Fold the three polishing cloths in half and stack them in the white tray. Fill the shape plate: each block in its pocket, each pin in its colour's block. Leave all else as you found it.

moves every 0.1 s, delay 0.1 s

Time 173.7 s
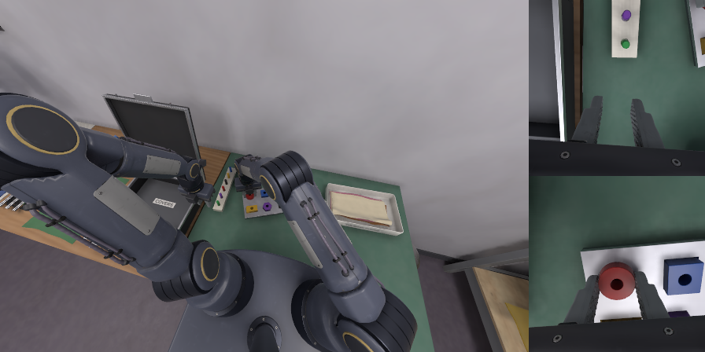C554 R480687357500600500599500515038e509576305 L439659332500600500597500474031e425536289 E514554

hold
hold
hold
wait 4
R501495499 L501500499500498500500
R501489499 L501500500501496501500
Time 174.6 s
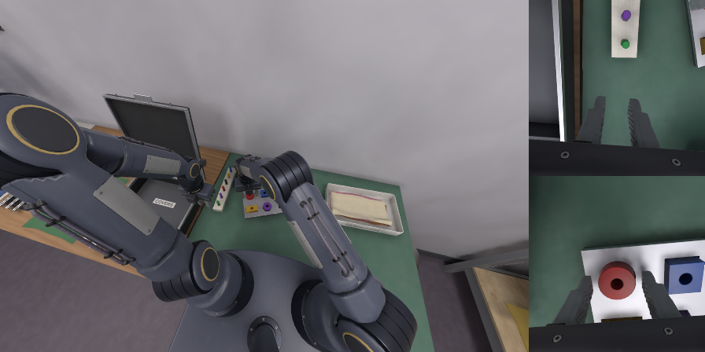C554 R480687356500600500599500515053e509576305 L439659332500600500597500475025e425536289 E514554

R501484499 L501500500501494501500
R501480499 L502501500501493501500
R504477497 L502501501501491501500
R510478494500501500500 L502502502501489501500
R521481488500502500500 L502502502502487501500
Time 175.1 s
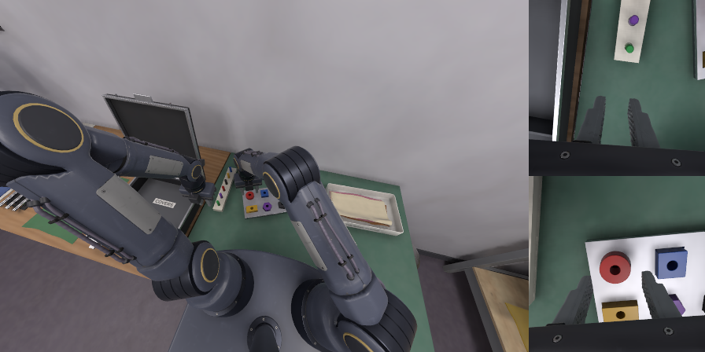C554 R482678356500600500599500515053e511570303 L439660333498600501599502488025e425536290 E514554

R530486483500503500500 L503502502502485501500
R535488479500503500500 L503502502502484501500
R535488479500504500500 L502503503502484501500
R535488479500504500500 L502503503502485502500
R536488479500503500500 L503503503502484502500
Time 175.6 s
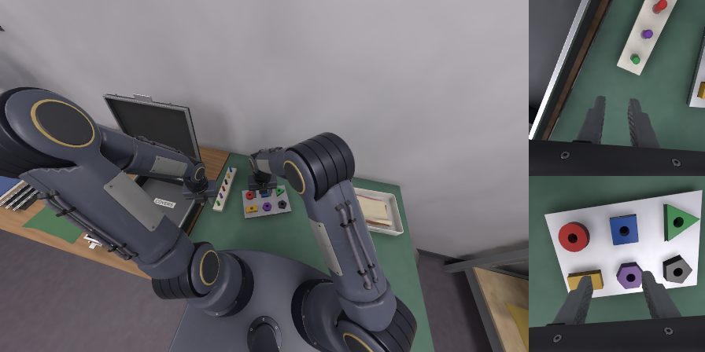C554 R498670346500600500600500509053e520557297 L440662335496600503599504517025e427537293 E514554

R536488479499503500500 L503502503502484501500
R536489479499504500500 L503502502501484501500
R535491478500504500500 L502503502501485502500
R535493478500504500500 L502503503502485502500
R535495478500505500500 L503502503502484501500
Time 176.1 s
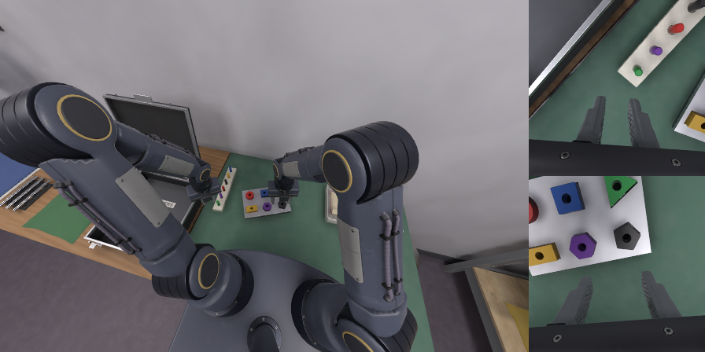C554 R516665335499600500600501503053e532546290 L441664336492600504590506544025e430537298 E514554

R536495477500505499500 L503502502502484501500
R536495477500505499500 L502502502502485502500
R536495477500505500500 L502503502502485502500
R536495477499505500500 L503503502502484501500
R535495478499504500500 L503502502502484501500
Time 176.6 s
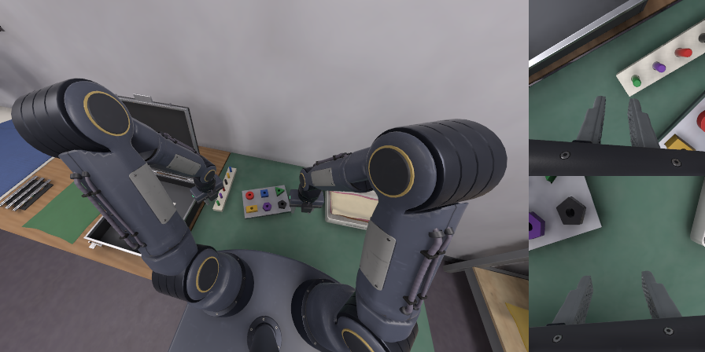C554 R535663324499600500600501493053e543538282 L442666338488599505572506569025e434538302 E514554

R536495477500504500500 L502502503502484502500
R535495477500505500500 L502503504502485502500
R536495477500505499500 L502503505503485501500
R536495478500505499500e517493482 L502503506503484501500
R535494478500505500500e517494481 L502503506503484501500
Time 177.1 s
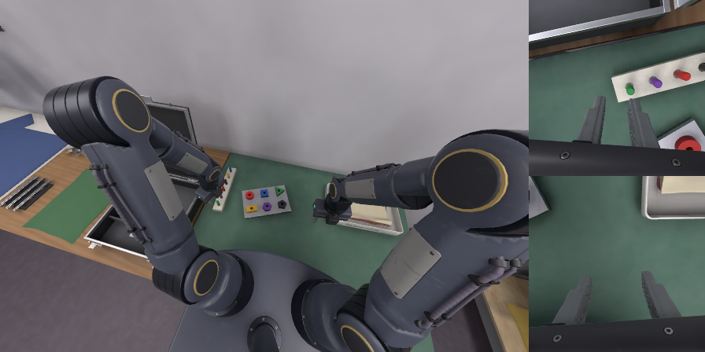C554 R554660312500600500599500485053e556534273 L443667341484599504549504587025e439539306 E514554

R534495478500504500500e519495481 L501503506504485501500
R531496480500504499500 L501504505503487501500
R528496482499504499500 L501506504502489501500
R523496486499503500500 L501510502502493501500e509507512
R519497487500502500500 L500513501
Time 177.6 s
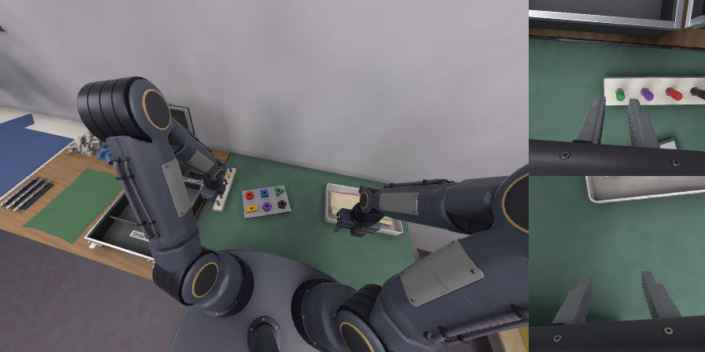C554 R571658302499600500597501477053e565531263 L444670344481598505526500597025e445541311 E514554

R514498490500502499500 L500513500
R510498493 L500511500
R505499496 L500506499
hold
hold
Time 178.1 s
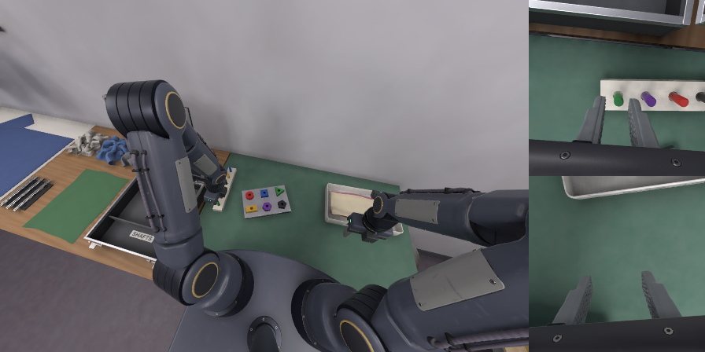C554 R576657298500600500597500475053e569531259 L444676345481598505525500597025e449544317 E514554

hold
L500502500
L499506501499500500500
L499508501
L500509501
L500510500
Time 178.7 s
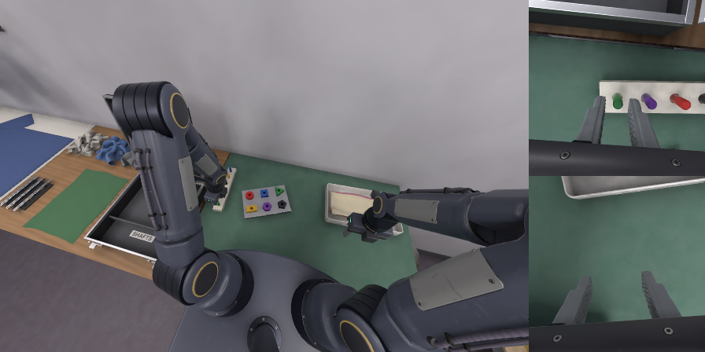C554 R576657298500600500597500475053e569531259 L444678345481598504525501597025e450546319 E514554

L500511499
L500509499
L500506499
L500503499
hold
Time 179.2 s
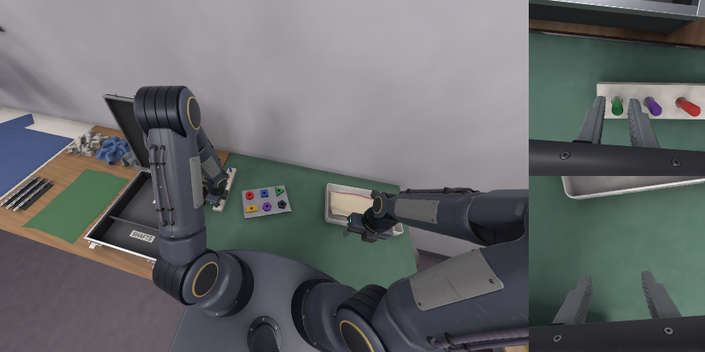C554 R576657298500600500597500475053e569531259 L444683345481598504525501597025e453550324 E514554

hold
L500500499500500500476
hold
hold
hold
hold
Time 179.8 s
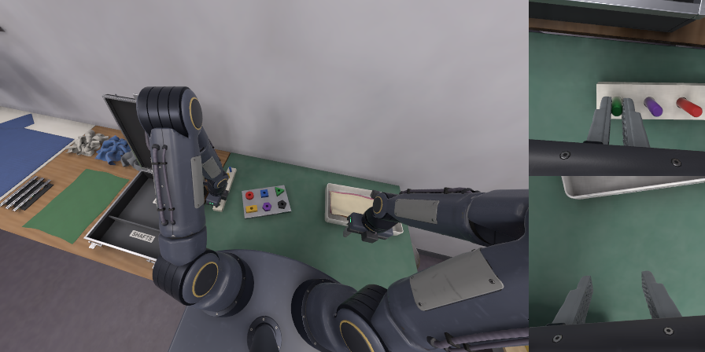C554 R576657298500600500597500475053e569531259 L444684345481598504525501597011e454550324 E514554

hold
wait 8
L499495500
L499491500
L500487499
L501483499
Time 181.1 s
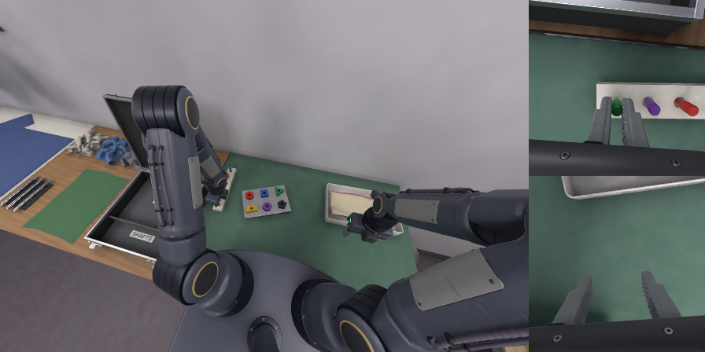C554 R576657298500600500597500475053e569531259 L443683345481598504525501597011e452549322 E514554

L505479500
L509479501
L518483503
L526489506501500500500
L530494507
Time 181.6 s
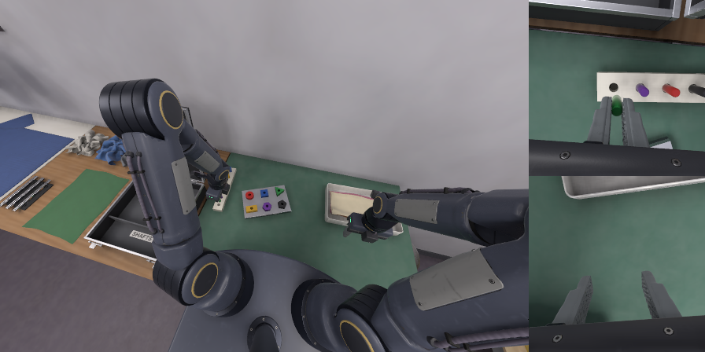C554 R576657298500600500597500475053e569531259 L448672346481598505525500597011e449543315 E514554

L531498506
L532500507e514505507
L532500507
L531499507
L532499506
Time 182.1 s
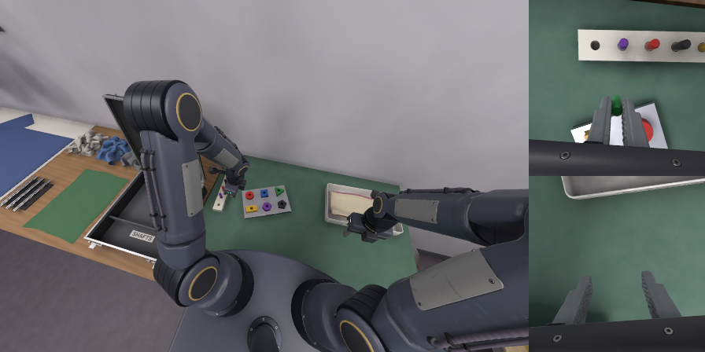C554 R576657298500600500597500475053e569531259 L465671350481598505525500597011e457544316 E514554

L532500507
L531500507
L531500507
L531499506
L530499506
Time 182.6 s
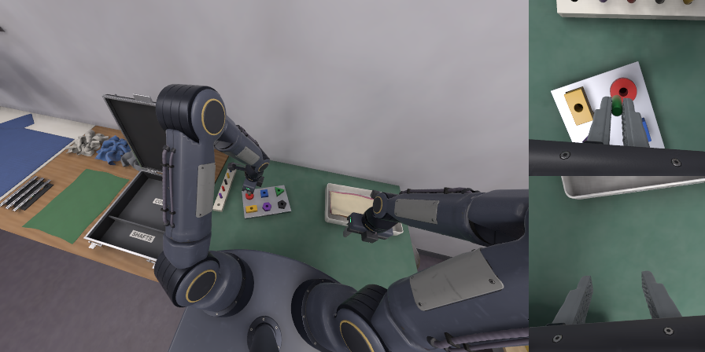C554 R576657298500600500597500475053e568531259 L482671354481598505525500597011e467547319 E514554

L531499507
L532500507
L532500507
L530499507e514511506
L529499507
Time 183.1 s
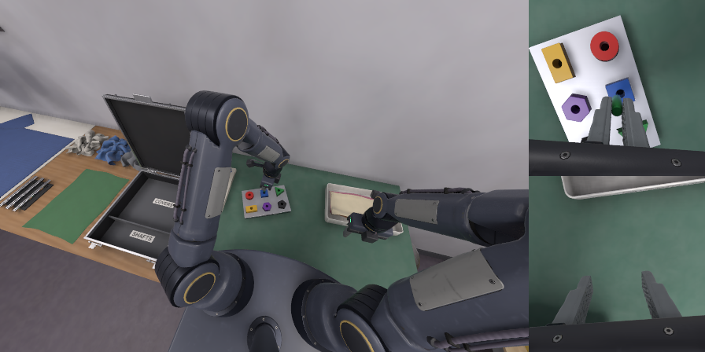C554 R576657298500600500597500475053e568531259 L499671358481598505525500597011e477552321 E514554

L528501506
L525502505
L519506504
L512510502
L506510501
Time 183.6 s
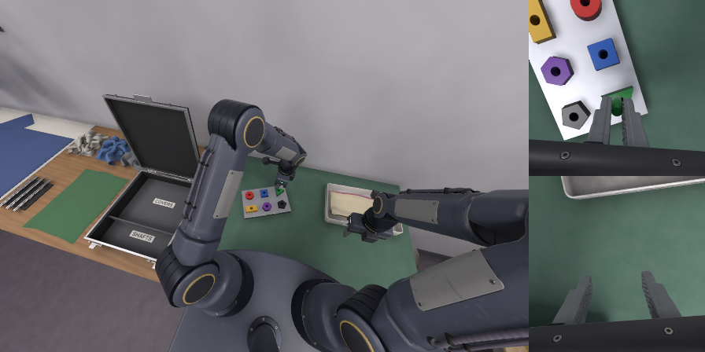C554 R576657298500600500597500475053e568531259 L513672362481598505525500597011e484558323 E514554

L502508500
hold
hold
hold
hold
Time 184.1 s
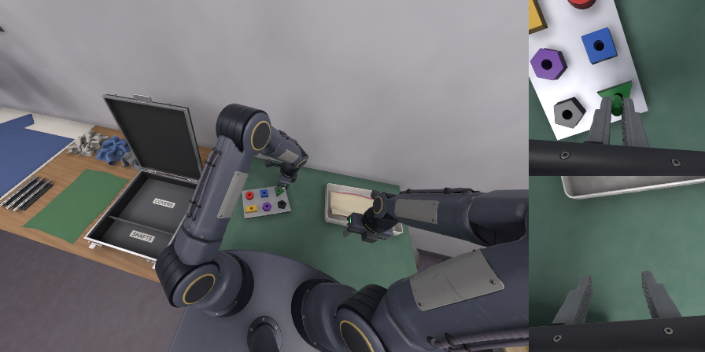C554 R576657298500600500597500475053e568531259 L515676362481598505525500597011e487560324 E514554

hold
L498500499
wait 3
L499499500
L499499501
L499500502
hold
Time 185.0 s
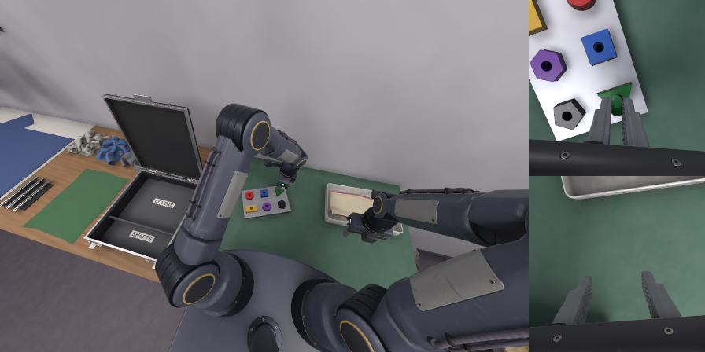C554 R576657298500600500597500475053e568531259 L514676362481598505525500597011e486560324 E514554

L499501499
L499502499
L499503499
L500503499
L500504499
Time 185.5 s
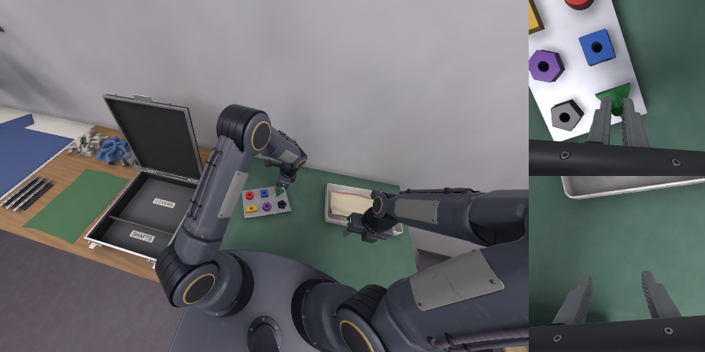C554 R576657298500600500597500475053e568531259 L514677363481598505525500597011e487561325 E514554

L499504499
L499504500
L499504499
L499504499
L499504499
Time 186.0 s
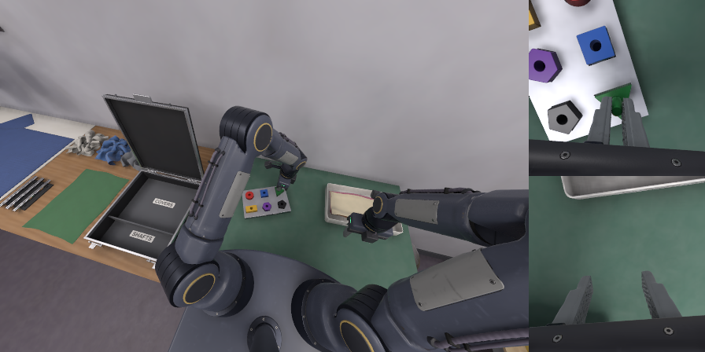C554 R576657298500600500597500475053e568531259 L515680363481598505525500597011e488563326 E514554

L499504499
L499504499
L499504499
L499504500
L499503500
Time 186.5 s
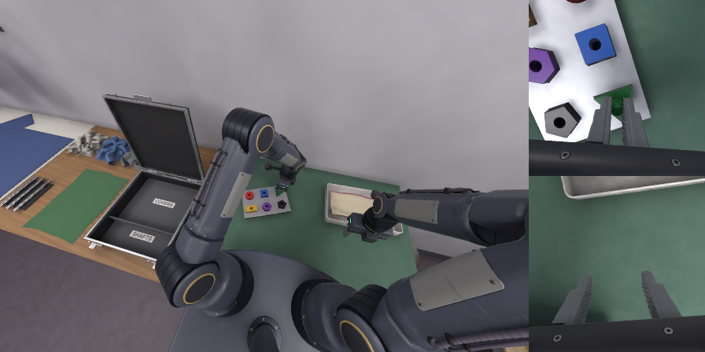C554 R576657298500600500597500475053e568531259 L515682362481598505525500597011e489564326 E514554

L499499499
hold
hold
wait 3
L499499500500500500513
hold
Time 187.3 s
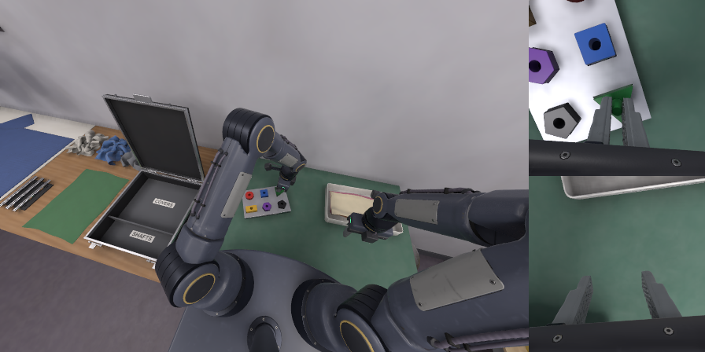C554 R576657298500600500597500475053e568531259 L515683362481598505525500597011e489564326 E514554

hold
L499500499
hold
hold
L499498499
L499493499
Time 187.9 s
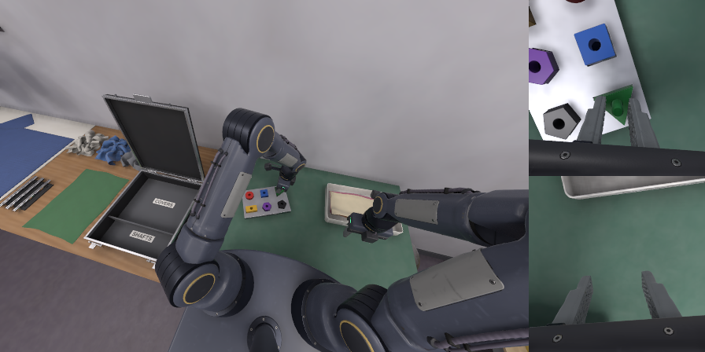C554 R576657298500600500597500475053e568531259 L515683362481598505525500597024e489564326 E514554

L499487499
L497481499
L493477499
L481479498
L468485496
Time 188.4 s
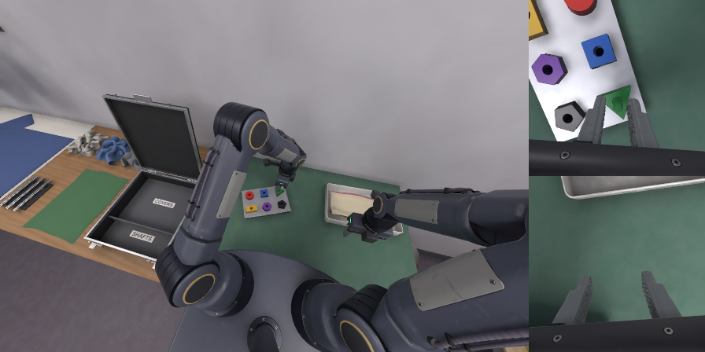C554 R576657298500600500597500475053e568531259 L513675362481598505525500597024e486559324 E514554

L460493495
L458498495
L458499495
L458499495e475492500
L458499494
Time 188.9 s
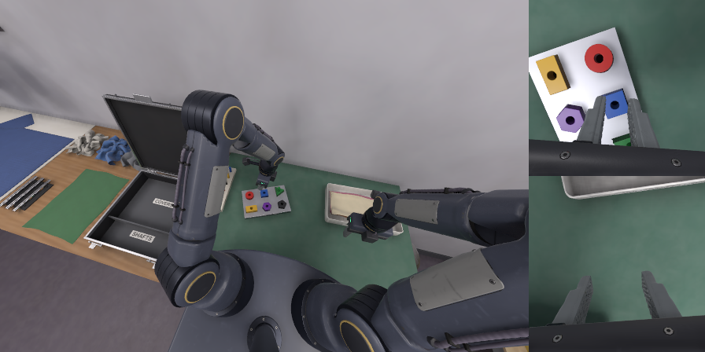C554 R576657298500600500597500475053e568531259 L491671360481598505525500597024e474551322 E514554

L458499495
L458499495
L459500495
L459500495
L459499495
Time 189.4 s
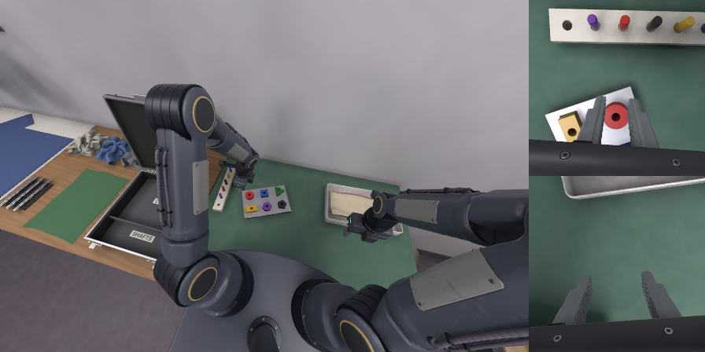C554 R576657298500600500597500475053e569531259 L469672358481598505525500597024e461547320 E514554

L459499495
L460500494
L466504495
L475508497
L484510498
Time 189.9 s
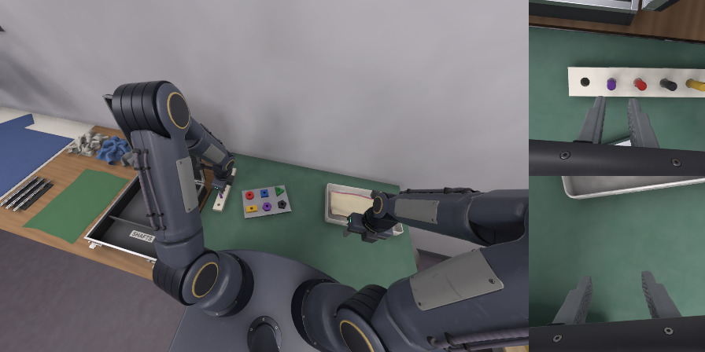C554 R576657298500600500597500475053e569531259 L449673356481598505525500597024e450545318 E514554

L490510498e496507508
L495506498
hold
hold
hold
hold
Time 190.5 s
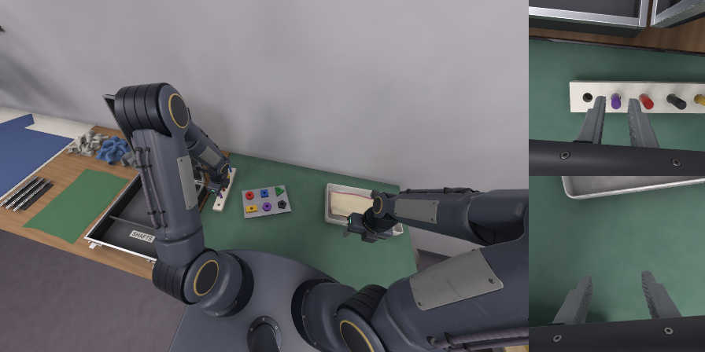C554 R576657298500600500597500475053e569531259 L445676355481598505525500597024e448548321 E514554

hold
L501499500
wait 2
L500500499
hold
L500500499
L500504498
L500508497499501501500
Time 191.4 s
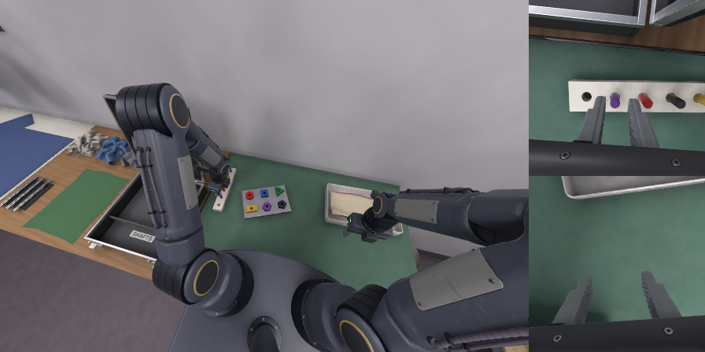C554 R576657298500600500597500475053e569531259 L445677356481598505525500597024e448548321 E514554

L500511498
L501512499500500500500
L500511499
L499509499
L499506499
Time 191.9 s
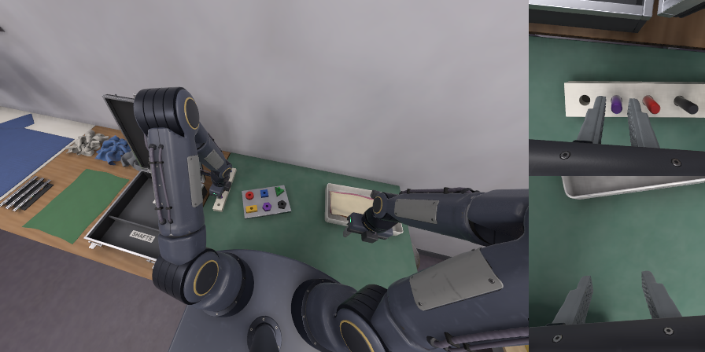C554 R576657298500600500597500475053e569531259 L445683355480598505526501597024e451552325 E514554

L500502499
hold
hold
L500499499500500500476
hold
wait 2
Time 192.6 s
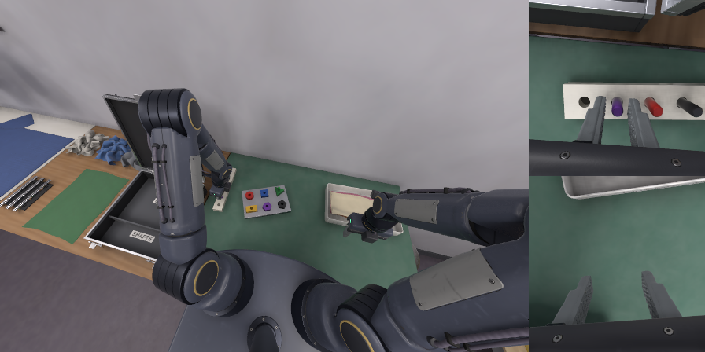C554 R576657298500600500597500475053e569531259 L445684355480598504526501597022e452553326 E514554

hold
hold
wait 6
L500495499
L500490499
L500484499
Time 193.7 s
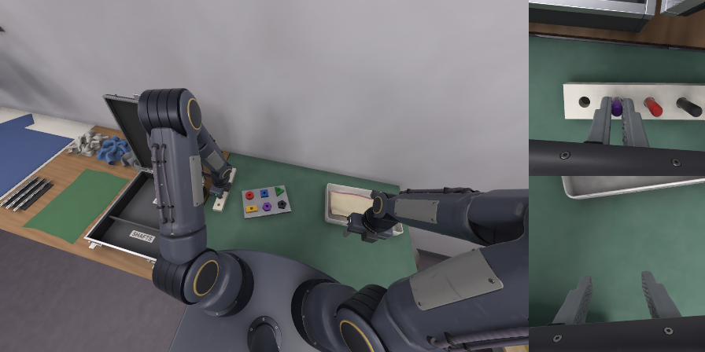C554 R576657298500600500597500475053e569531259 L445683355480598504526501597011e452552326 E514554

L501480498
L507477498
L514477496
L522484494501500500500
L528492492501499499500
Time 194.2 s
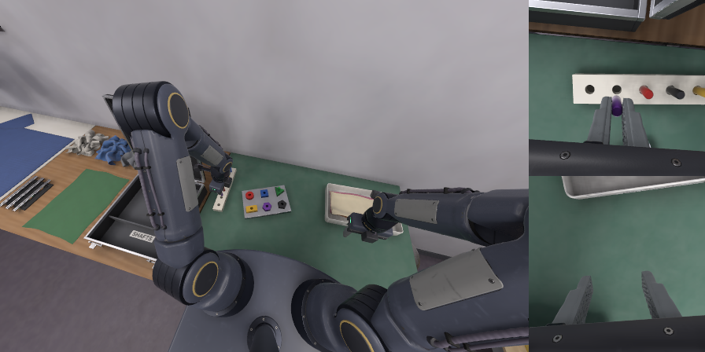C554 R576657298500600500597500475053e569531259 L449673354480598505526501597011e449545318 E514554

L531496492e513498498
L531499492e514500500
L532500492
L532499491
L531499491
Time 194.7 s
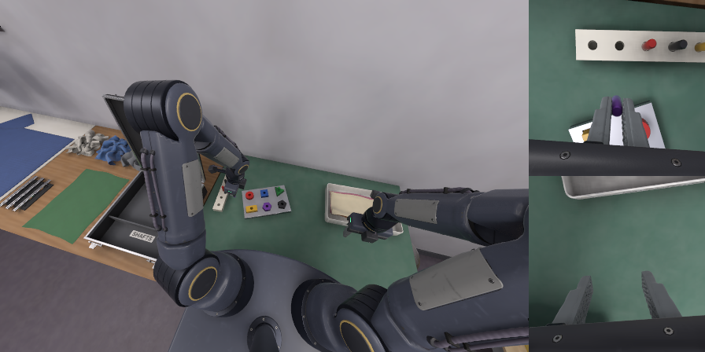C554 R576657298500600500597500475053e569531259 L465671350481598505525500597011e457544316 E514554

L531500492
L531500492
L532499491
L532499491
L531500492
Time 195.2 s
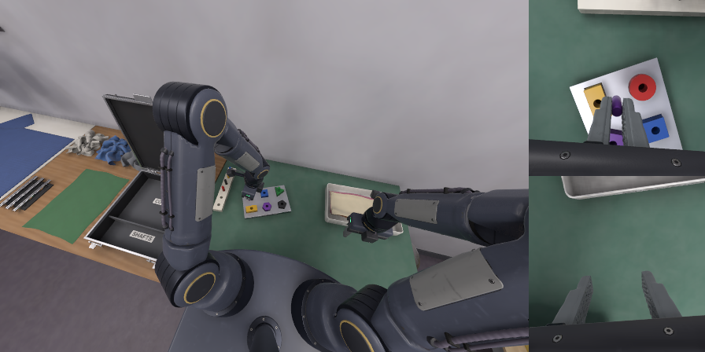C554 R576657298500600500597500475053e568531259 L482671346481598505525500597011e468544315 E514554

L531500492
L528501492e516505500
L522506494e515508503
L515511496e515510505
L508512497e512509505
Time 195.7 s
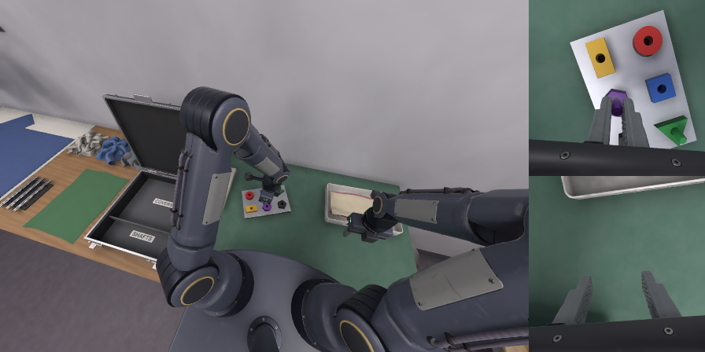C554 R576657298500600500597500475053e568531259 L497672342481598505525500597011e478547314 E514554

L503510498e507507505
hold
L499501500
hold
hold
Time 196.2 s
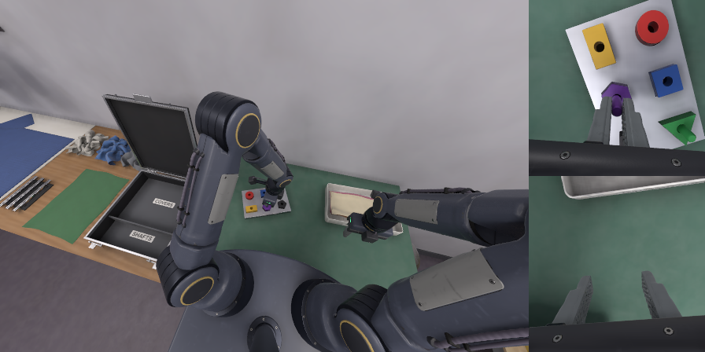C554 R576657298500600500597500475053e568531259 L500676342481598505525500597011e482550316 E514554

hold
hold
hold
L499499499
hold
L499500499
L499500499
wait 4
L500500500
L500501500
L499502499
L499502499
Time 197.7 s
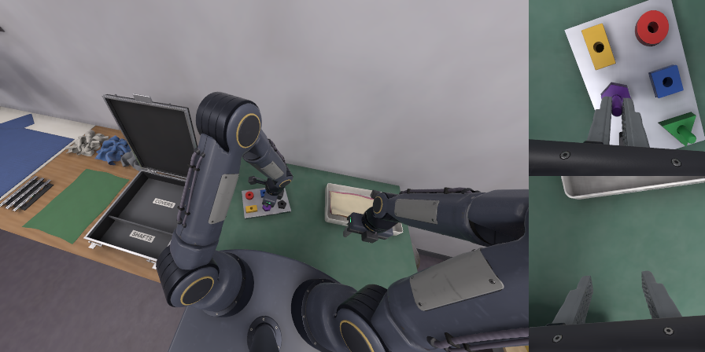C554 R576657298500600500597500475053e568531259 L500677342481598505525500597011e482550316 E514554

L499503499
L499504500
L499504499
L499504499
L499504499
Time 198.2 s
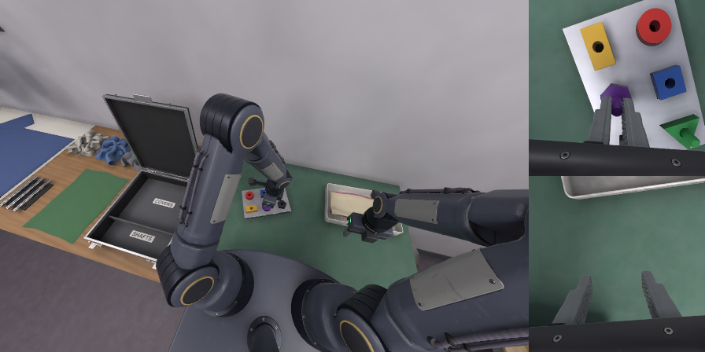C554 R576657298500600500597500475053e568531259 L500679342481598505525500597011e483551317 E514554

L499504499
L499504499
L499505499
L499505499
L499504499
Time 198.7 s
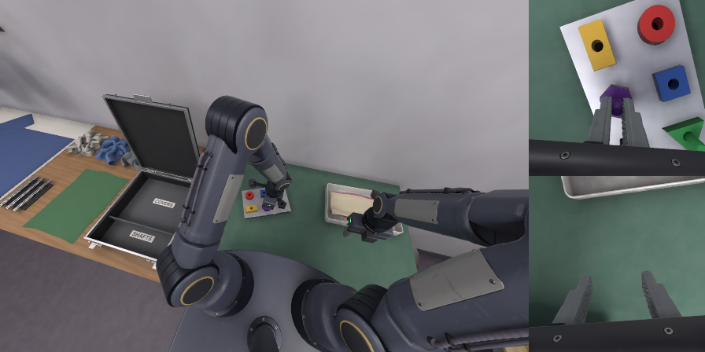C554 R576657298500600500597500475053e568531259 L500682342481598505525500597011e485553318 E514554

L499504499
L499504499
hold
L499499499
hold
hold
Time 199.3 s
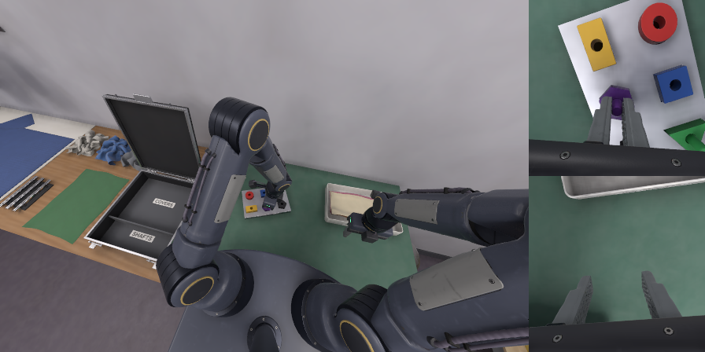C554 R576657298500600500597500475053e568531259 L500683342481598505525500597011e486554318 E514554

L499500499
hold
hold
L499500499500500500513
hold
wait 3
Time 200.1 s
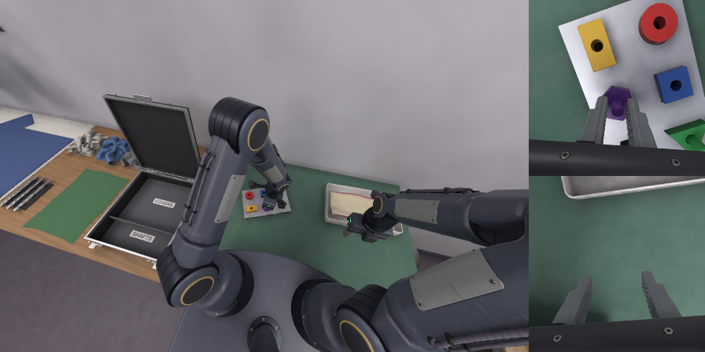C554 R576657298500600500597500475053e568531259 L500683342481598505525500597024e486554318 E514554

L500499500
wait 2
L499496499
L499491499
L498484499
L497478501
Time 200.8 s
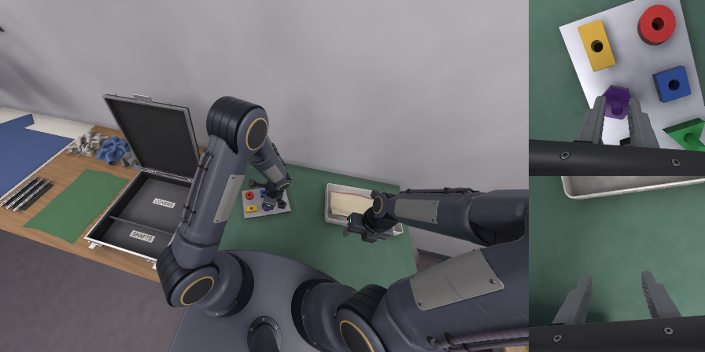C554 R576657298500600500597500475053e568531259 L500681342481598505525500597024e485552318 E514554

L489477504500500501500
L477483509
L468489513
L465495514
L463499515
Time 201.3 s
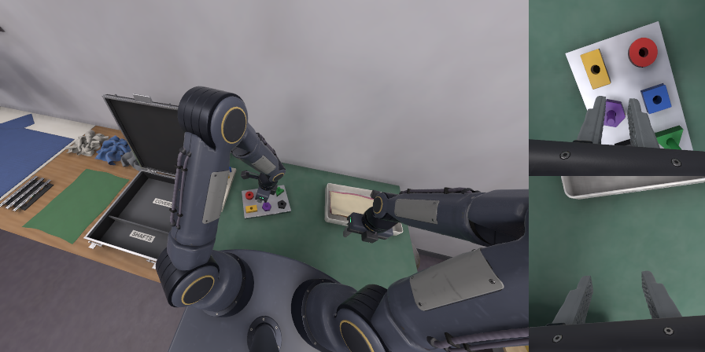C554 R576657298500600500597500475053e568531259 L491672346480598505525500597024e474546315 E514554

L463500515
L464499515e475501508
L464499515
L464499515
L465499514
